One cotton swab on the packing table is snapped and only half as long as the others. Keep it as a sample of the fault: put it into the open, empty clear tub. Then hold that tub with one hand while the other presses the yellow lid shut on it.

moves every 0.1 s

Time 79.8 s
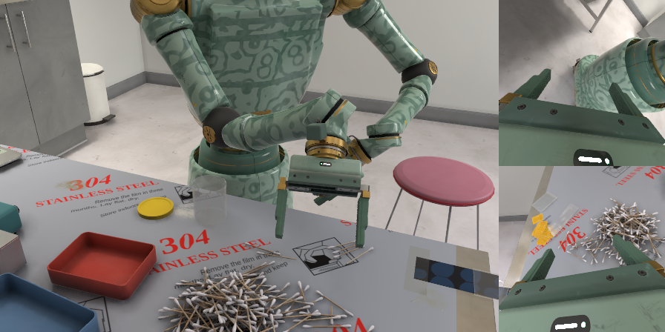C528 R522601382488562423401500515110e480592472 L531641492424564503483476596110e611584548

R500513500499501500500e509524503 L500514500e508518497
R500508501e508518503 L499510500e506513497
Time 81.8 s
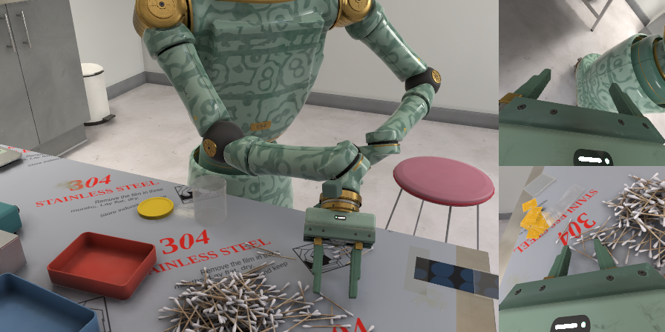C528 R529620375488562422401500516044e480598465 L532645492424564503483476596110e614589547

R500500500499500500490
R500501499
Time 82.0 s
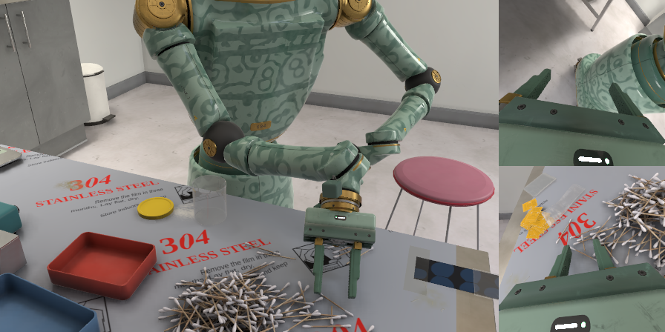C528 R529621375488561422401500516034e480598465 L532645492423564503483476596110e614589547

R500502499500500500476
R499502497
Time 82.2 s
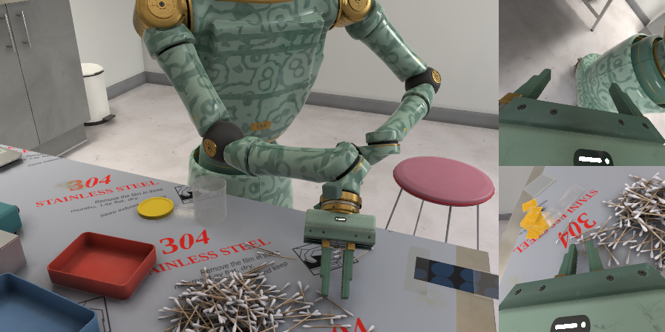C528 R529621374488561422401500516009e480597465 L532645492423564503483476596110e614589547

R499503497500499500500
R498504496
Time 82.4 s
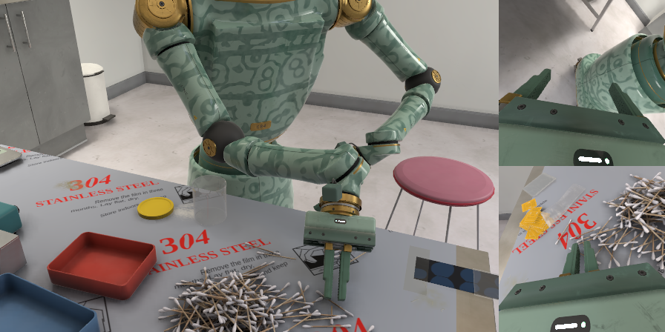C528 R529621374488561422401500515009e480597464 L532645492423564503483476596110e614589547

R498504496
R498503496
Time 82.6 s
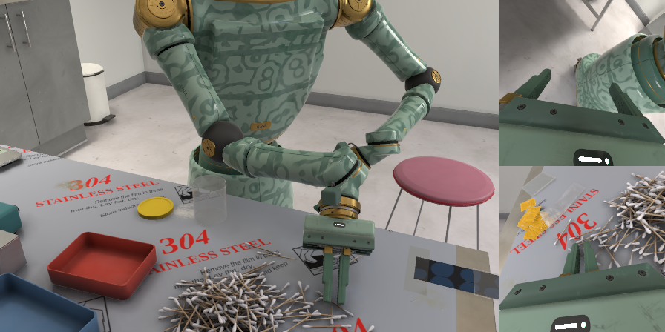C528 R528622373488561422401500515009e480597464 L532645492423564503483476596110e614589547

R499503497
R499504497500499500500
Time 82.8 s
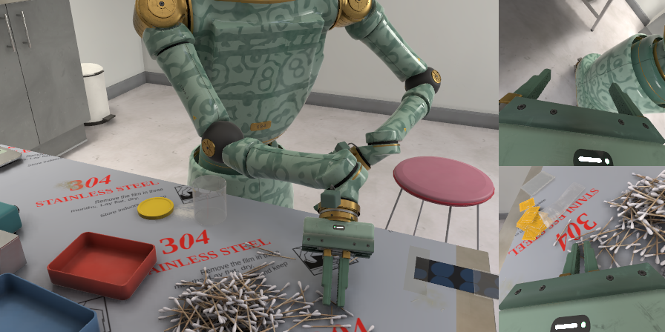C528 R528623372488561422401500515009e480597463 L532645492424564503483476596110e614589547

R499504497
R499505498
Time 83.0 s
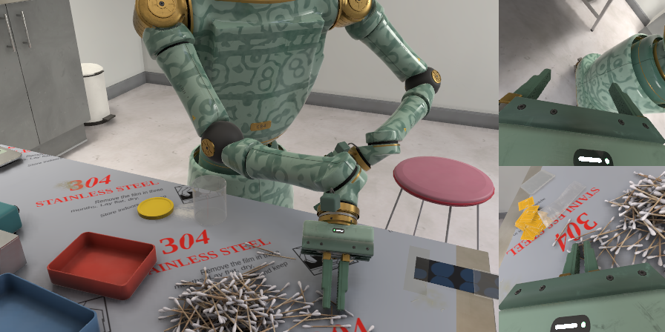C528 R528625371489561422401500514009e480597463 L532645492424564503483476596110e614589547

R500504498
R500499500
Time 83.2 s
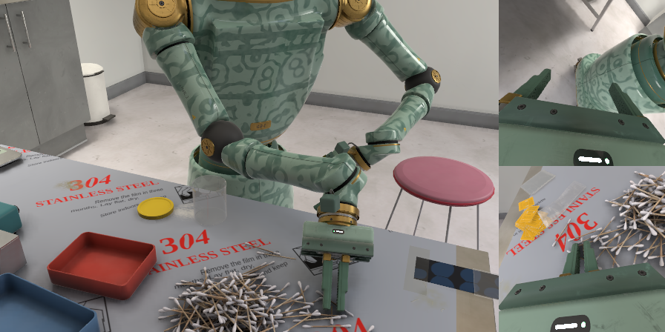C528 R528625371489561421401500514009e480597463 L532645492424564502483476596110e614589547

hold
hold
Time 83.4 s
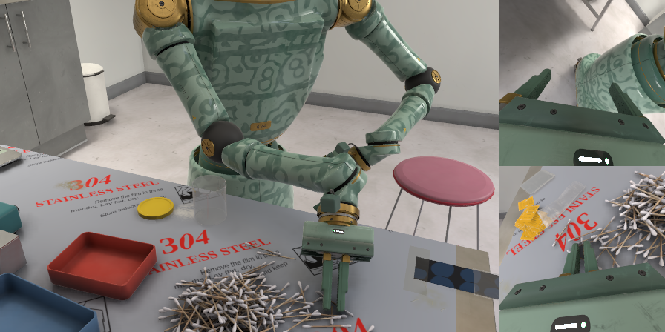C528 R528625371489561422401500514009e480597463 L532646492423564503483476596110e614590547

hold
hold
hold
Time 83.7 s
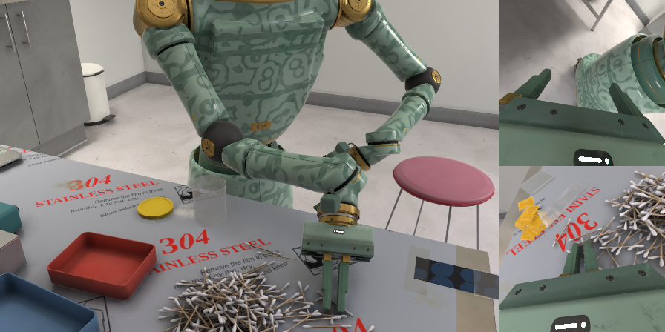C528 R528625371489561422401500514009e480597463 L532645492423564503483476596110e614590547

R499500501500500500490
hold
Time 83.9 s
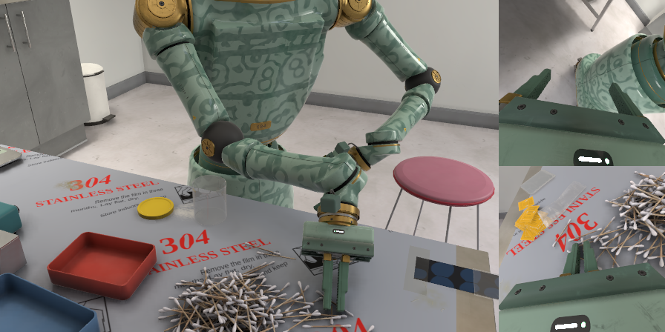C528 R528625371489561422401500514001e480597463 L532645492423564503483476596110e614589547

hold
hold
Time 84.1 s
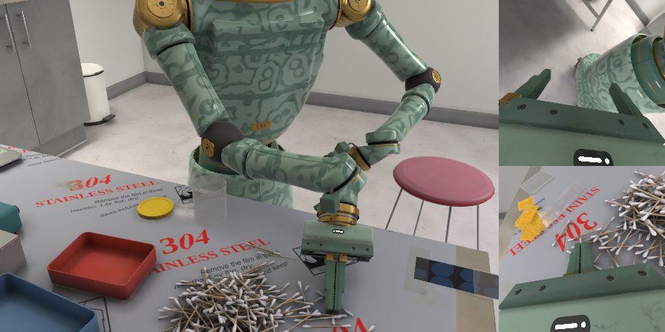C528 R528625371489561422401500514001e480597463 L532645492424564503483476596110e614589547

hold
hold
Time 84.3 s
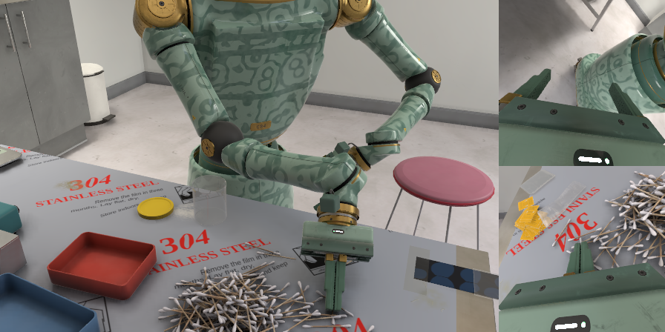C528 R528625371489561422401500514001e480597463 L532645492424564503483476596110e614589547

hold
R500500500503500499500
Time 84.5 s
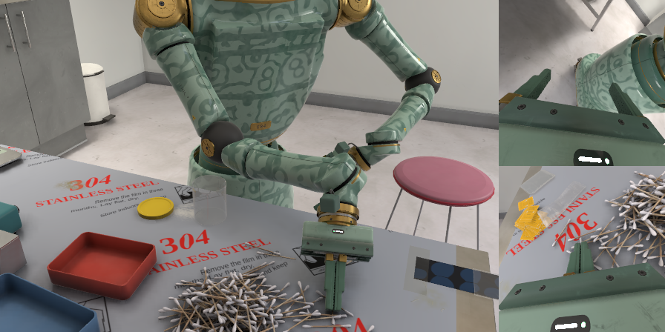C528 R528625371489561422401500514001e480597463 L532645492424564503483476596110e614589547

R500499500507500499500
R499498500513500498500
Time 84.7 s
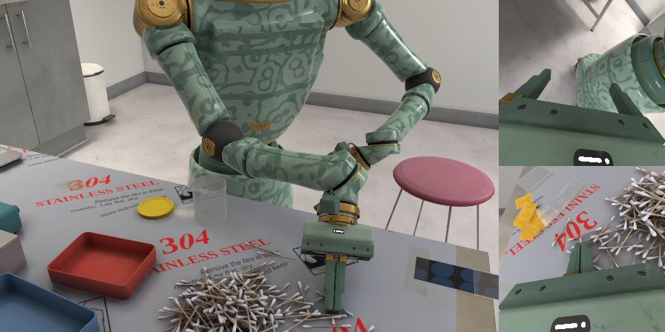C528 R528624371490567426401500514001e480596462 L532645492423564503483476596110e614590547

R499496500517501497500
R500495500519501497500
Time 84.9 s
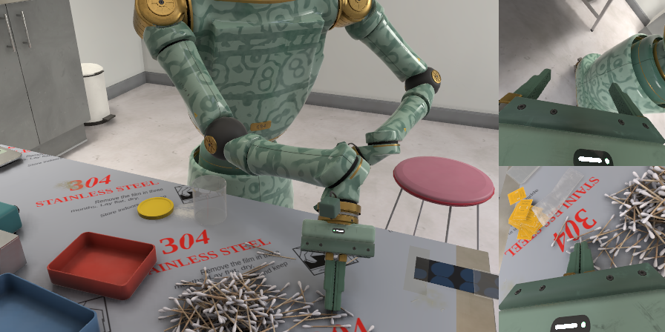C528 R528624371491576436401500515001e482593460 L532645492423564503483476596110e614590547

R501495500520500497500
R500496499520500497500
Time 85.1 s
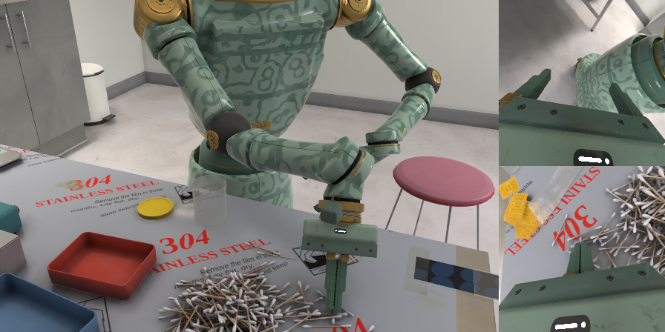C528 R528623371492583444401500514001e484589456 L532645492423564503483476596110e614590547

R500497499519500497500
R500497500518500497500
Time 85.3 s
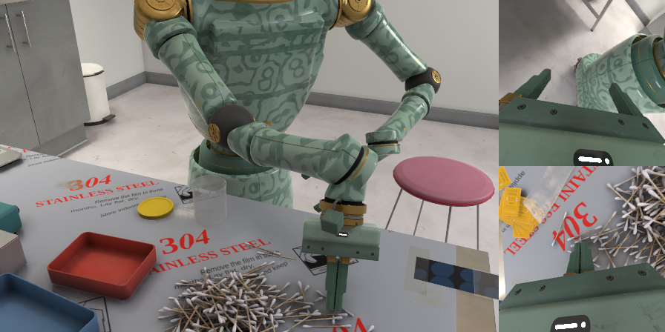C528 R528623371494590456401500514001e486583451 L532645492423564503483476596110e614589547

R500496502517500497500
R500495505512500498500
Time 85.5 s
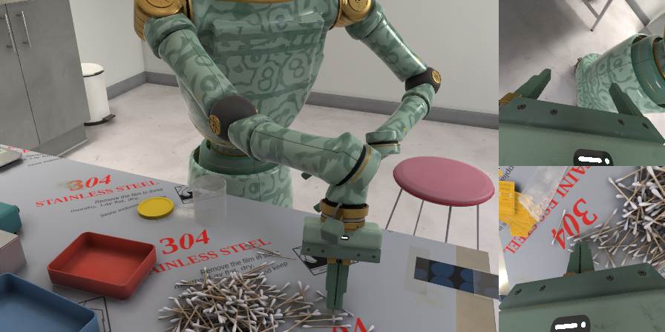C528 R528622371496595468401500514001e487577446 L532645492423564503483476596110e614589547

R500494508507500499500
R501488510
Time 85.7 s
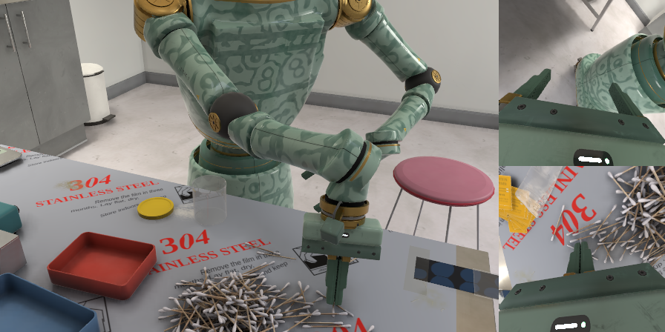C528 R528621373496596474401500514001e487575445 L532645492423564503483476596110e614589547

R501481511
R502480510e496504500
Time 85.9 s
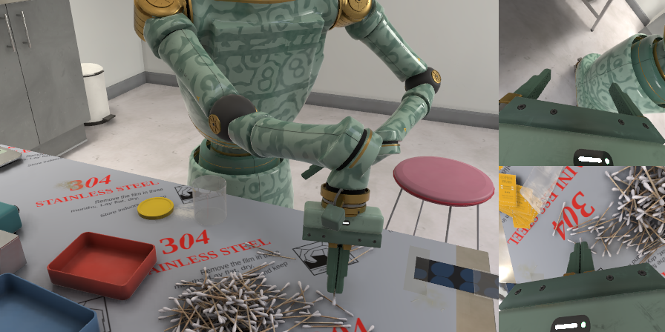C528 R528616375496596474401500514001e487577446 L532645492423564503483476596110e614589547

R501483507
R500490504
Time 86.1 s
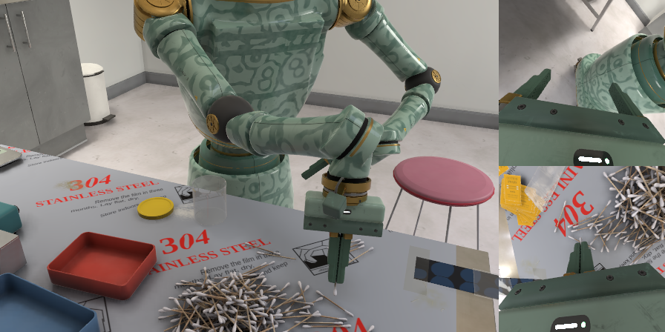C528 R529613376496596474401500514001e486577446 L532645491423564503483476596110e614589547

hold
hold
hold
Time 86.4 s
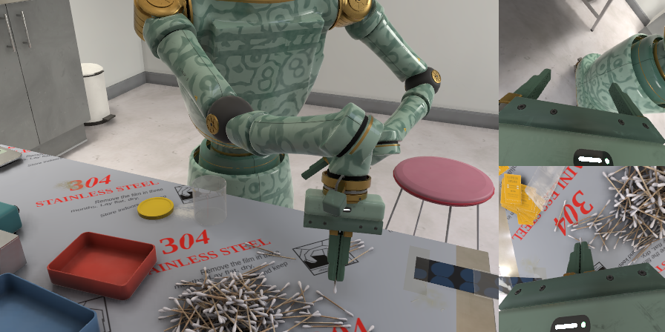C528 R529613377496596474401500514001e485577446 L532645492423564503483476596110e614589547

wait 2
R500498500
hold
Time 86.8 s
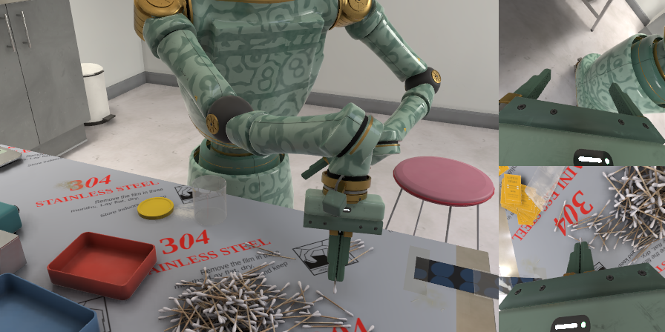C528 R529613377496596474401500514001e485577446 L532645492423564503483476596110e614589547

hold
R499499501
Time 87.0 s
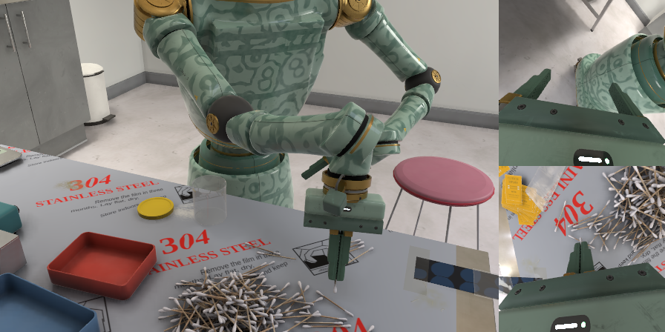C528 R529613376496596474401500514001e485577446 L532645492423564503483476596110e614589547

hold
hold
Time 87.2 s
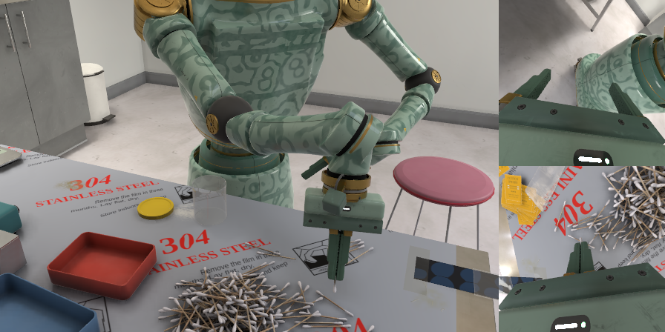C528 R528613377496596474401500514001e485577446 L532645492423564503483476596110e614589547

R499499500499500499500
R498497501497499499500
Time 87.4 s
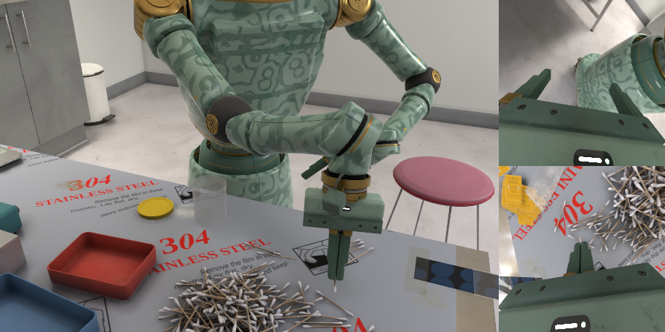C528 R528613377497596473401500514001e485577446 L532645492423564503483476596110e614589547

R495495501493497500500
R494493501490496500500
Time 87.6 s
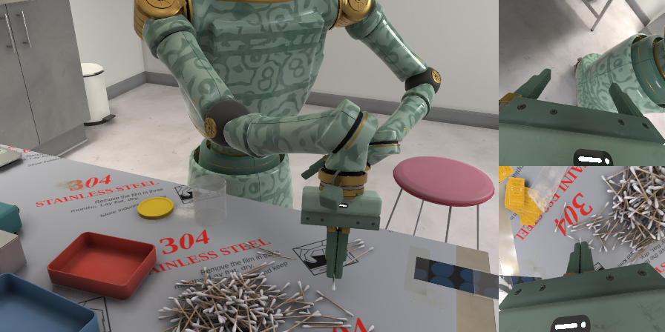C528 R528612377498595469401501512001e484580447 L532645492423564503483476596110e614589547

R492490502487494499500
R491488503485493499500
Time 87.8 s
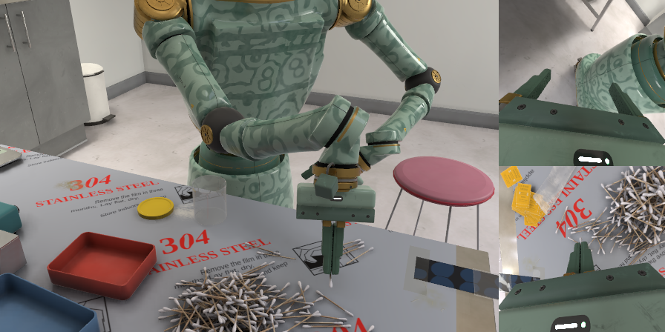C528 R526610377500592460400503508001e481586450 L532645492423564503483476596110e614589547

R490487503483493499500
R490486503482493499500
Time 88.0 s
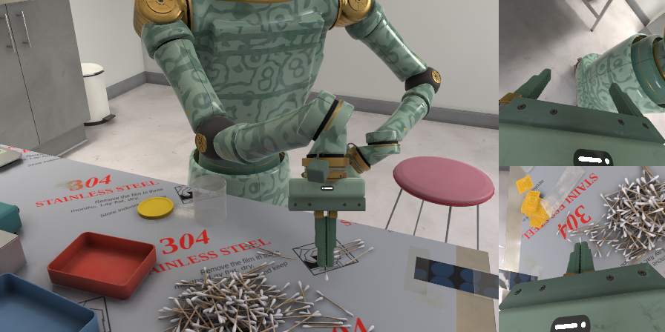C528 R524607378503586449400505502001e478591454 L532645492423564503483476596110e614589547

R490485503482492499500
R489485503482492499500
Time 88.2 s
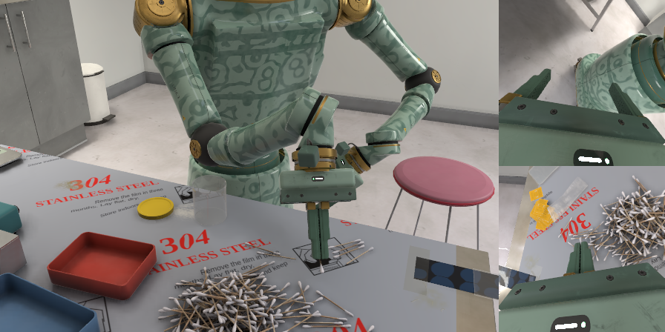C528 R522604378507579439400505496001e474597458 L532645492423564503483476596110e614589547

R490485503482492498500e477521517
R490486504482492498500e475519516
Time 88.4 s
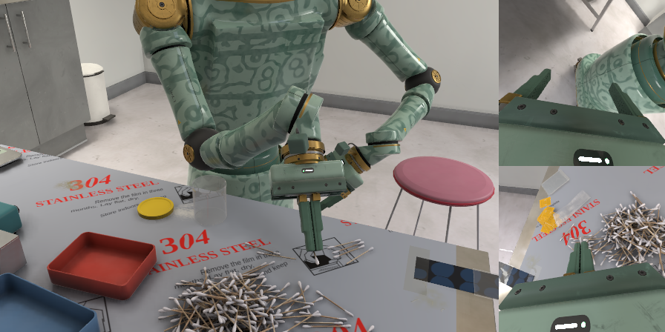C528 R520601379512570430401506489001e469601461 L532645492423564503483476596110e614589547

R490485504482492499500
R490485504482492499500
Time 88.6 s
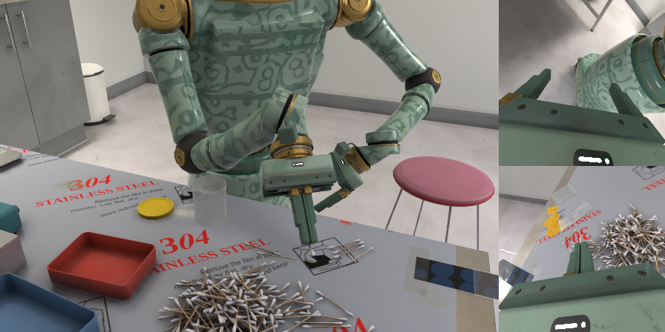C528 R518598380517560422402505483001e464605465 L532645492423564503483476596110e614589547

R490485504482492499500
R489486505483491498500
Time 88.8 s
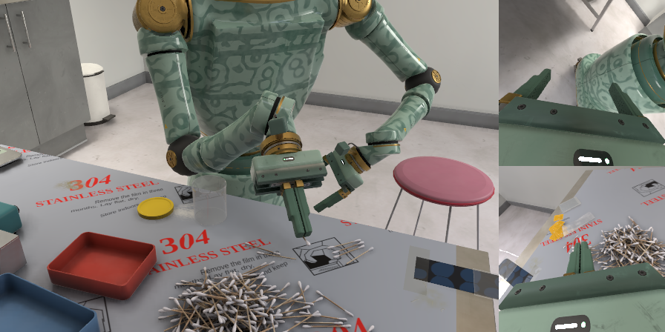C528 R515595381522549416403503477001e458608468 L532645492423564503483476596110e614589547

R490487507486490498500
R490489508489488498500
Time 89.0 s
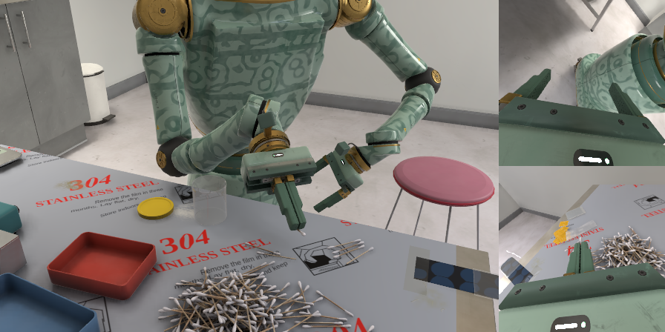C528 R514593382527542413404502471001e452610471 L532645492423564503483476596110e614589547

R489492509492485499500
R489494511495484499500
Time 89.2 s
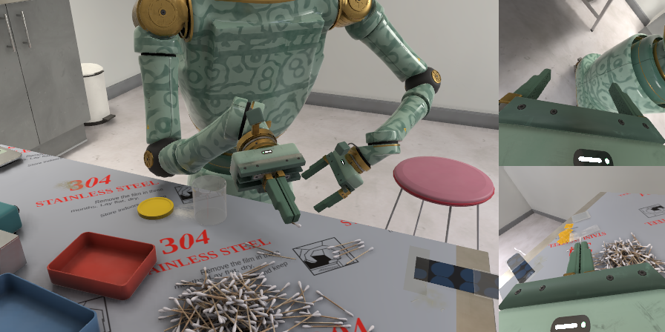C528 R511590384538534414408501460001e444611472 L532645492423564503483476596110e614589547

R492496510498487499500
R497494507498490499500e463489486
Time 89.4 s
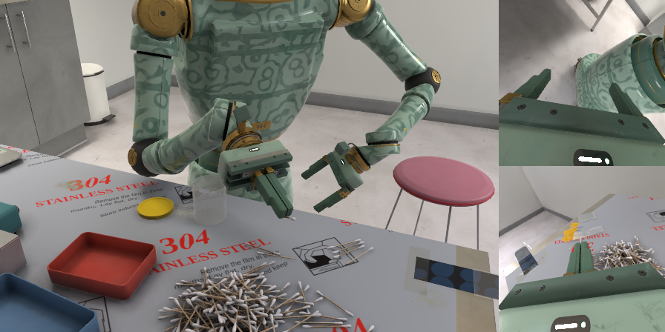C528 R509589386547532418413500451001e436610472 L532645492423564503483476596110e614589547

R499494506498491500500e440467460
R503493507498490499500e425437436
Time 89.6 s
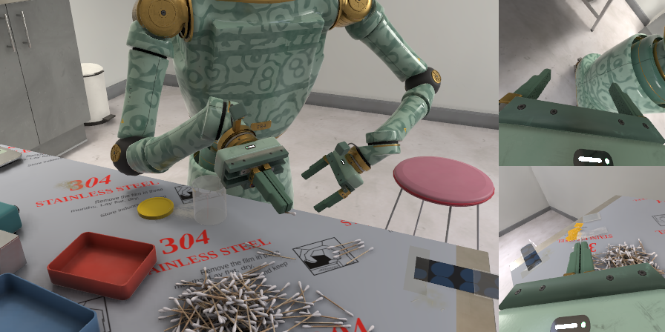C528 R510588387551531420416500446001e425605465 L532645492423564503483476596110e614589547

R497498506500491500500e427412432
R489502506501491500500e442402445
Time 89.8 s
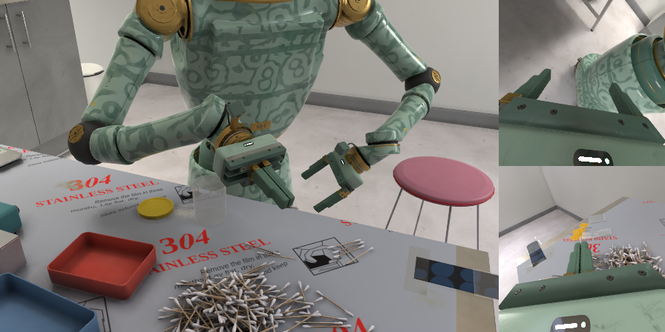C528 R510587390558530424421499439001e410588450 L532645492423564503483476596110e614590547

R484502506501489500500e457411466
R486500508501487500500e470431484
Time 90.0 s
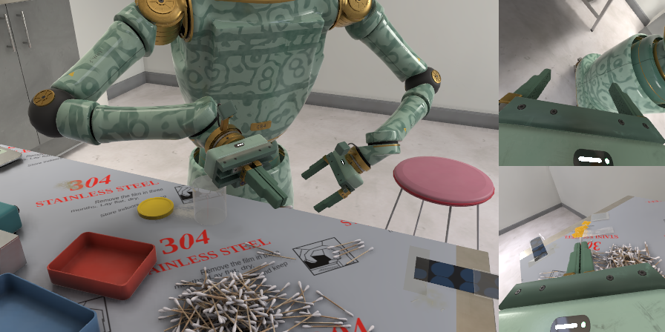C528 R507588391563530428425499434001e401569442 L532645492423564503483476596110e614590547

R488498511501484500500e476445496
R488497514501482500500e477456504
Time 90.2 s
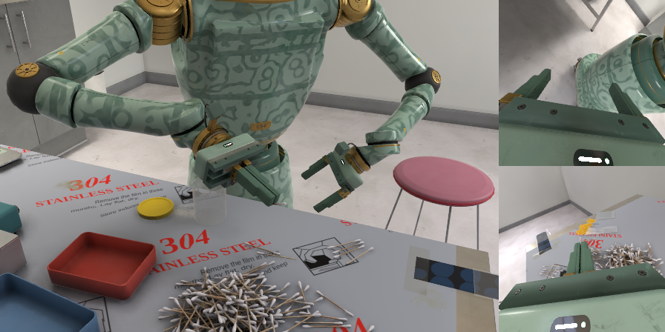C528 R504588393570531436432500426001e396558441 L532645491423564503483476596110e614589547

R487497515501480500500e479466510
R487498516500480501500e482475512
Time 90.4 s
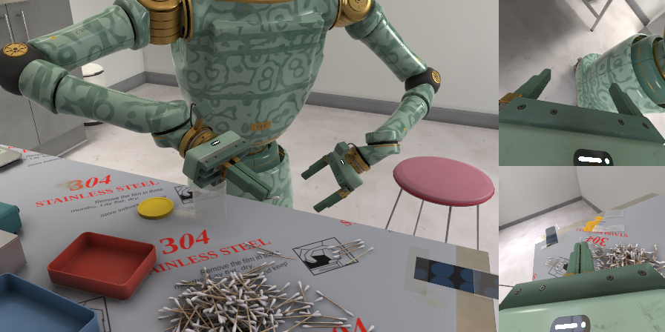C528 R502588396578531446443501418001e391551443 L531645492423564503483476596110e614589547

R487498517500480502500e484479512
R488500518500481503500e488482510
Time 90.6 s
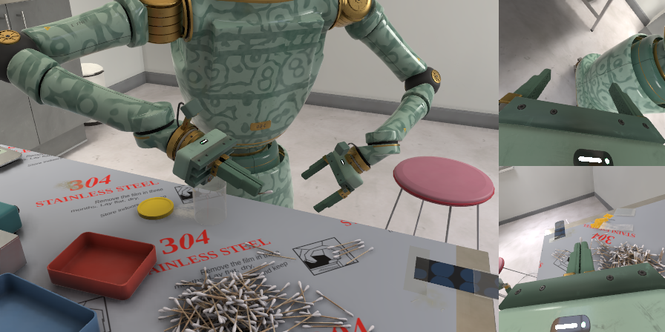C528 R499587400585532457455500411001e388546446 L532645492423564503483476596110e614590547

R488501518499481505500
R487503519499482508500
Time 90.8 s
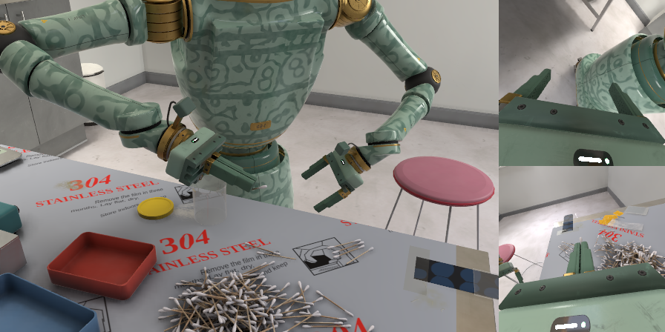C528 R497587403588533466464499407001e385542447 L532645491424564503483476596110e614589547

R487505520499484511500
R486506520499485512500e498475502
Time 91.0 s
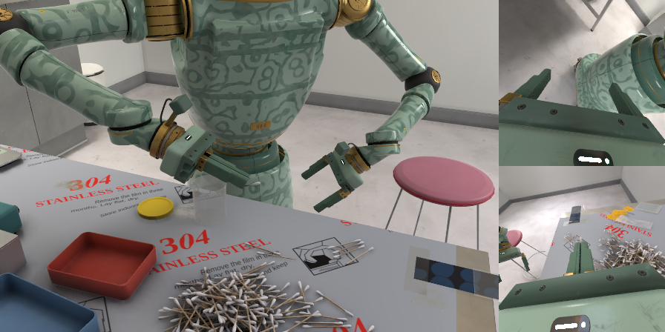C528 R493589408589540479479496402001e385537448 L532645492423564503483476596110e614589547

R486506520498485513500e498482503
R485508520498485514500e497488504
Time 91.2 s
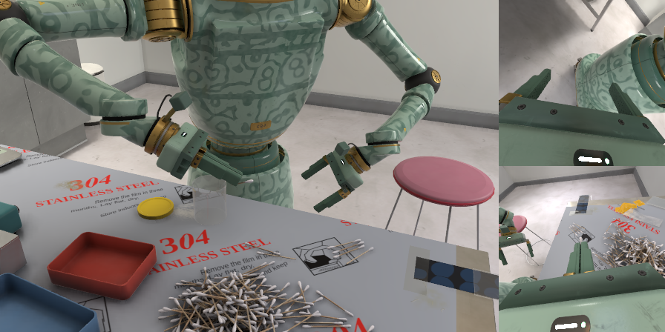C528 R490590412587548488490493401001e384533449 L532645492423564503483476596110e614589547

R485507520498485515500e498494504
R485507519499485515500e497498504
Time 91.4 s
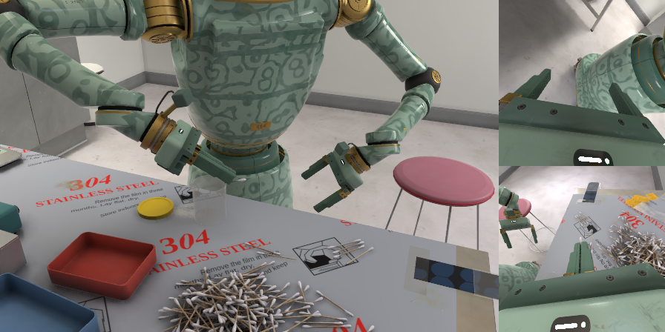C528 R487592417583556496501491400001e383532450 L532645492423564503483476596110e614590547

R485507519498486514500e498500503
R485507520498486514500e498502503
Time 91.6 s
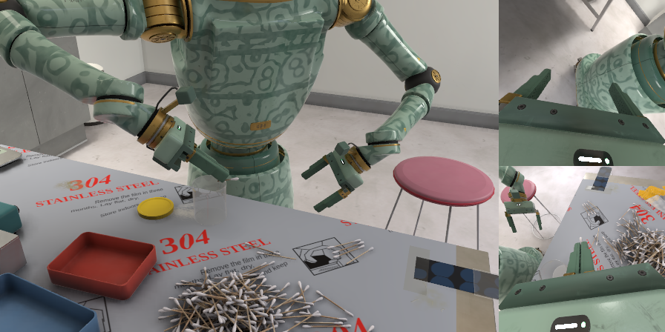C528 R485593419578563502510491401001e383532451 L532645492424564503483476596110e614589547

R485506520499485514500e498504502
R485506520499485514500e499502500
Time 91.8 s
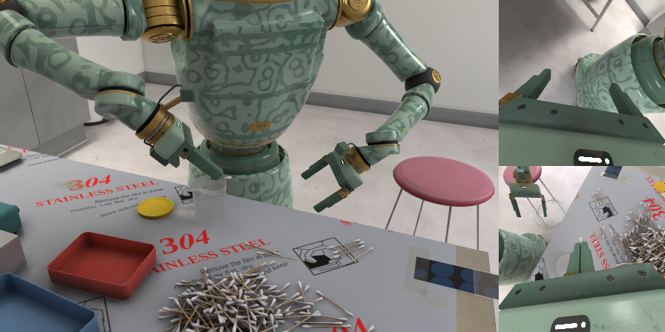C528 R481595425569572510523491403001e382533451 L532645492423564503483476596110e614589547

R484506519498485514500e501503499
R484506519498486514500e502504498
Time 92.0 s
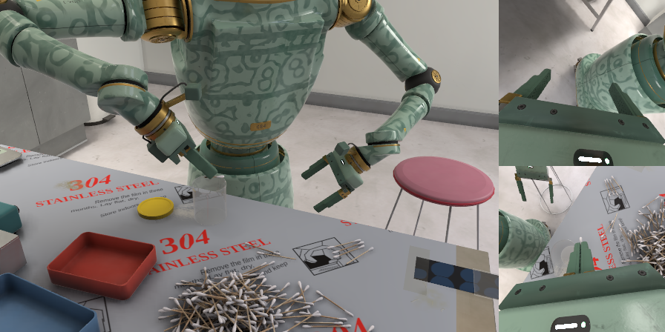C528 R477596429560579516534493406001e382533451 L532645492423564503483476596110e614590547

R485505518499487512500e501502498
R487505516499488511500
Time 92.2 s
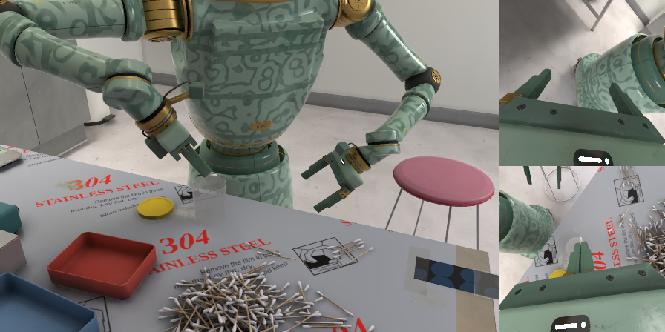C528 R475597432553583519541495409001e382534451 L532645492424564503483476596110e614589547

R490503512499490509500
R492502509500493507500
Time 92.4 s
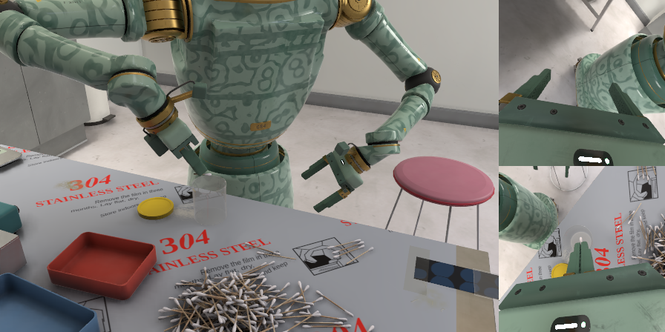C528 R471599435543587523551497414001e383533450 L532645492423564503483476596110e614590547

R495501506500496504500
R498501504500498502500
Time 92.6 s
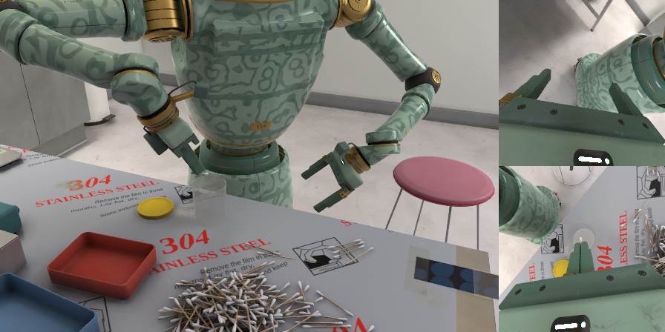C528 R470599436540588524553499415001e383533450 L532645492424564503483476596110e614590547

R499500503500499501500
hold
